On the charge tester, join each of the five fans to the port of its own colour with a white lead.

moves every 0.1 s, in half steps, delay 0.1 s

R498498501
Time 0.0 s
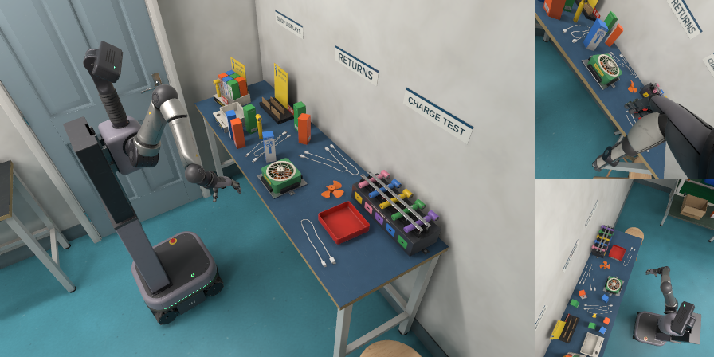C543 R435758501500600500584500555081t513490603i518589604m503590605r489590602e393667537

Rm500499500
Ri498500500m500484499r500491501
Ri496500500m500463488r500464495
Ri496500500m501452468r502446473
Ri497500500m502463463r502455456
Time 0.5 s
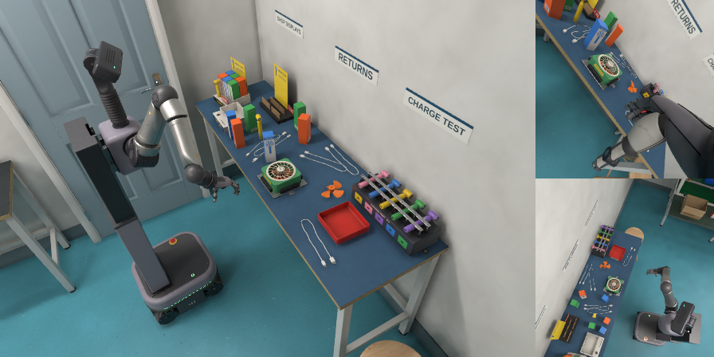C543 R435758501500600500584500555074t513490603i515589604m503564600r489568602e393667537

Rm502482471r502478459
Rm501495487r501496477
Rm500498494
Rm500500496r500500497
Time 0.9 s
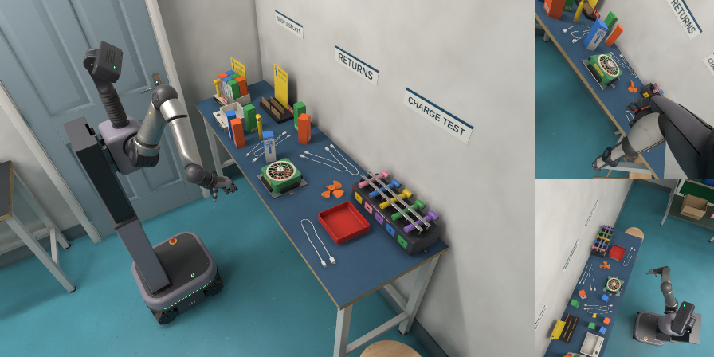C543 R435758501500600500584500555061t513490603i513589604m505537566r491534558e393667537

Re491494489
Re476484470
Re461476453
Re453474444
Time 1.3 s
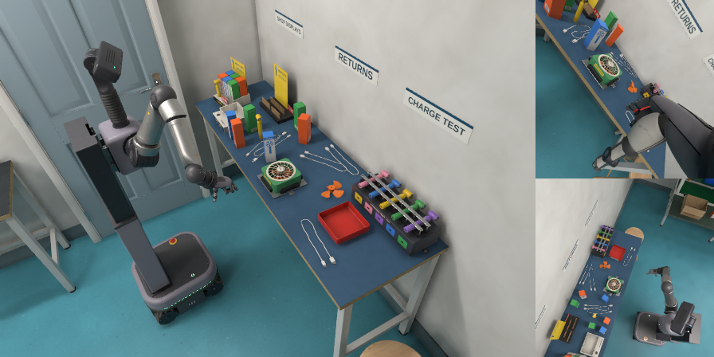C543 R435758501500600500584500555061t513489603i513589604m505537563r491534556e392666535

R500498507500502500500t500505501i500496501e454478453
R501498530500514500500t500509500i499490498e465484495
R504498554500526500500t500511496i500488495
R506498578500538500500t500513490i500486487
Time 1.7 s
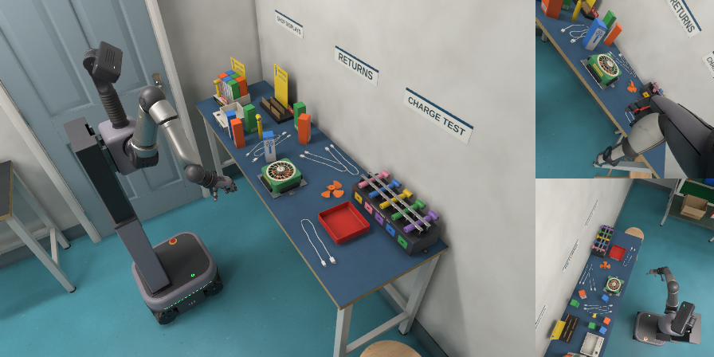C543 R435758503500600500586500552051t513496604i513581604m505537563r491534556e385662528

R505498592500546500500t500512487i500489488
R505500595501550502500t500511490i500490492
R505500595503552501500t501511494i501490497
R505500595503550501500t501510498i501495500
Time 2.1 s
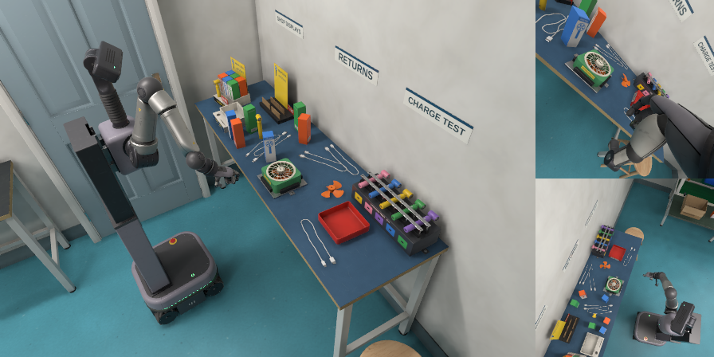C543 R437757516500600501596500529028t513511592i513566592m505537563r491534556e380661541

R504500597502550499500t501505499i501495500
R503500596502550499500t500502500
R503500596502550499500i500498500e437512567
R504500593503550501500e442496520
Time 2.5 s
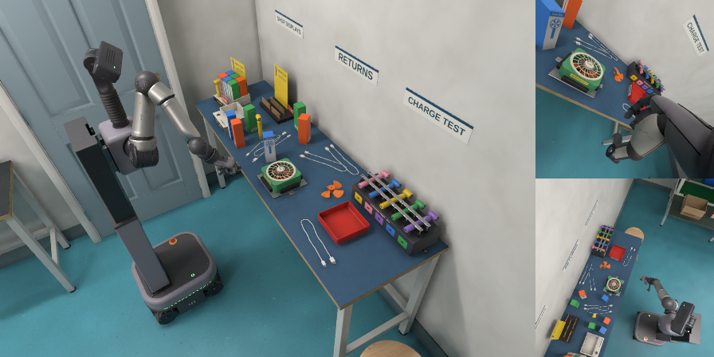C543 R438758531500600502600500502019t514517591i514560592m505537563r491534556e372663558

R505500588502548499500i500498500e461470446
R506496578501542497500t500505499i501493498m500500498r500500498e480468426
R506496569502536499500t500502499i500498499m500500499r501500500e492476440
R501496562502530499500t500501500i500502500m500499500r500500501e499492475
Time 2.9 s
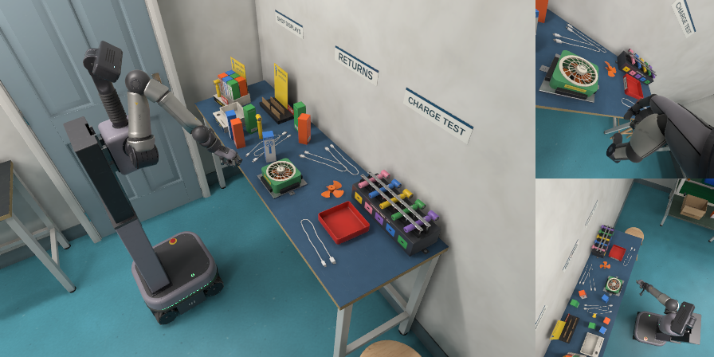C543 R439758545501600502597499477015t514519590i514556591m505537562r491534555e365660556

R500498563501532502500m500500501r500500501e504500500
R501498573500536500500e509506516
R505498583500544500500e514512529
R505500592502548499500e520518537
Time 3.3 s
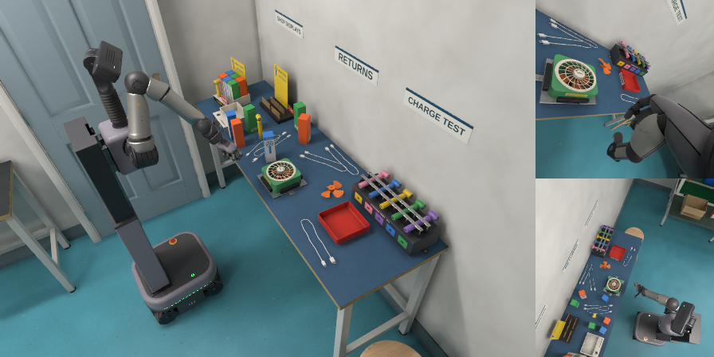C543 R439758555501600502591500459016t514519591i514560591m505537562r492534556e365660554

R504500597503550501500e529520534
R504500597502550499500e540520528
R504500597502550499500e548524527
R504500597502550499500e556528528
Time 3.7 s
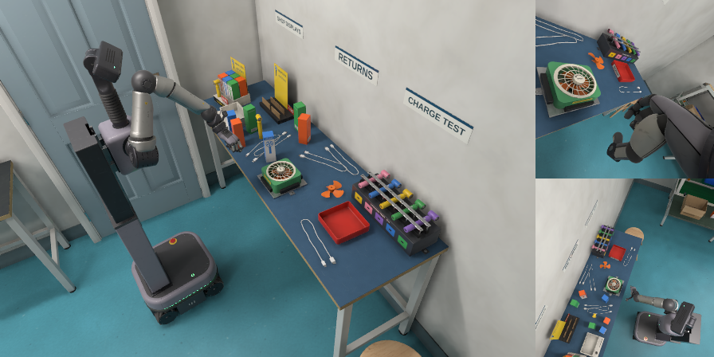C543 R441758570502600503577500436017t514519591i514560591m505537562r492534556e369663559

R504500597502550499500e562534526
R506498596502550499500e560540535
R505498592502548499500e554546540
R505498583502544499500e548546539
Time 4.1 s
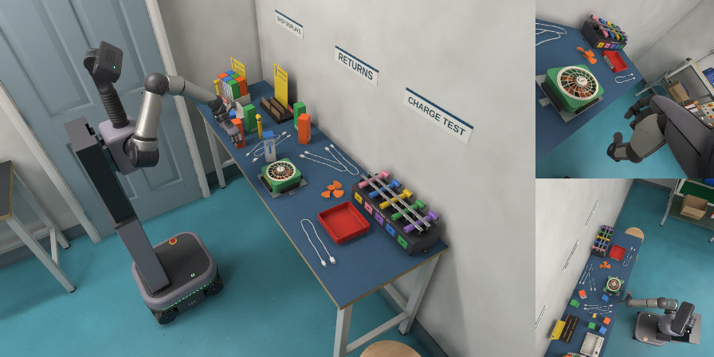C543 R442757585504600502556500417017t514519591i514560591m505537562r492534556e379668564

R501500569502536499500e542542531
Re529528518
R499500522500512500500
R499498505
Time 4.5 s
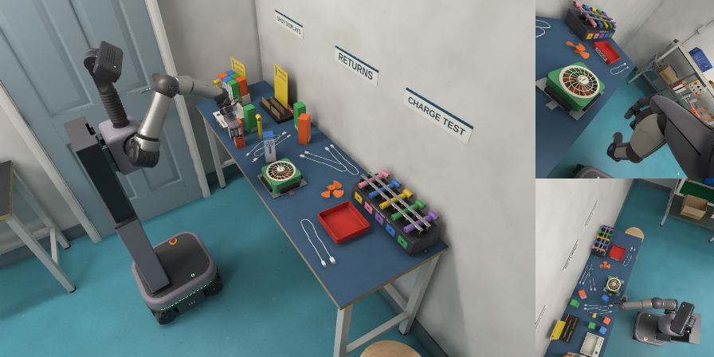C543 R442758595505600502540500408017t514519591i514560591m505537562r492534556e385674569

hold
hold
hold
B505500502
B514499507
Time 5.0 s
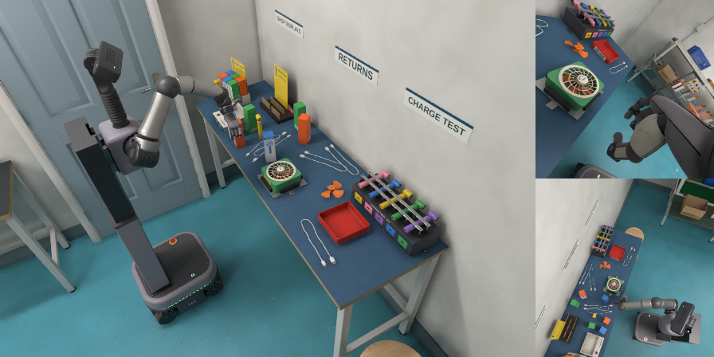C543 R442758596504600502539500408017t514519591i514560591m505537562r492534556e386675570

B527499513
B539498518
R506504506 B550498523
B558498527
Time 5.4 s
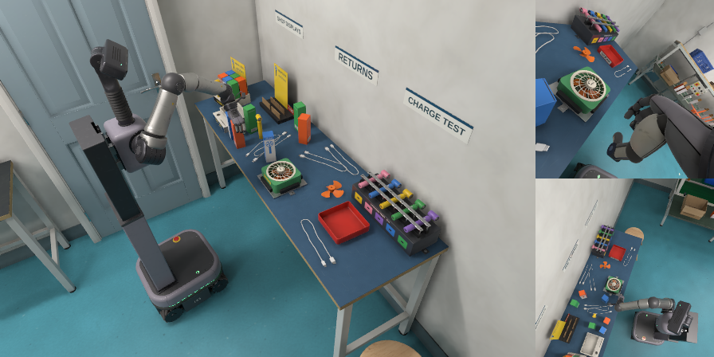C543 R448757604505600503542500409017t514519591i514560591m505537562r492534556e394675577

B564498531
B568498532
B569498533
B568498532
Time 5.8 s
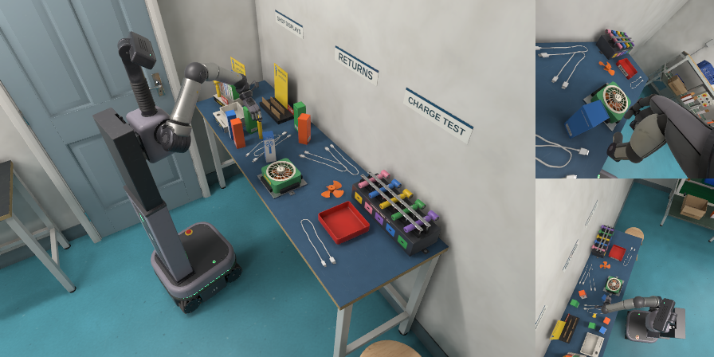C543 R466757628504600503549500413017t514519591i514560591m505537562r492534556e413675596

B565498531
B560498529
B552499525
B542499520
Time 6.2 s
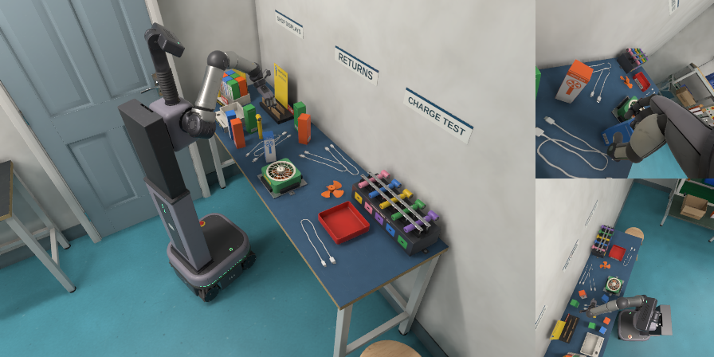C543 R482758656504600503557500418017t514519591i514560591m505537562r492534556e432675619

B531499515
B519499509
hold
hold
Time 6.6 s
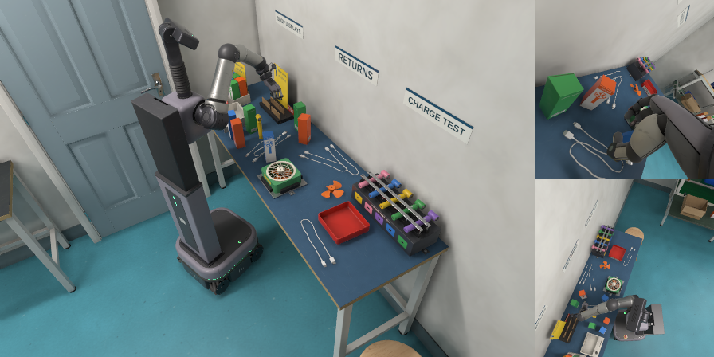C543 R489758671504600503561500421017t514519591i514560591m505537562r492534556e441675631

hold
hold
hold
hold
